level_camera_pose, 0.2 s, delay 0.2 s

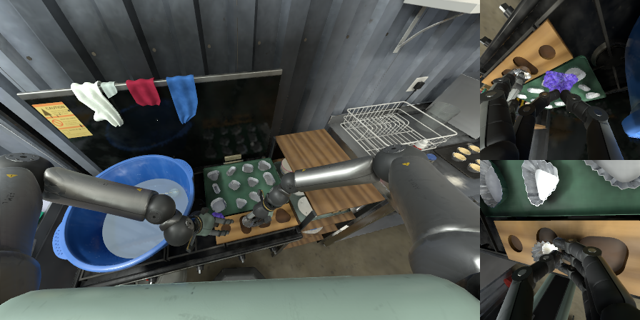R 61 777 270, -39 92 -9, 89 40 20, 0, tips 0 -8 145, 23 -1 145, 0 7 148, -23 1 145. L -112 656 235, 22 87 45, -89 -1 45, 0, tips 0 9 146, 23 -77 145, 0 -6 148, -23 -77 145. Base. Head -2 50. Camera 1518, 0 77 64, 100 0 0
R515694317461592491589540520000t500500500i500500500m500500500r500500500 L472664309522587545411499545000t500500500i500500500m500500500r500500500 B500500500 E500500

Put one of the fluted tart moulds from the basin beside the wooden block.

R515696317461592491589540520000t500499500i500501500m500501500r500501500 Lt500469480m500545465
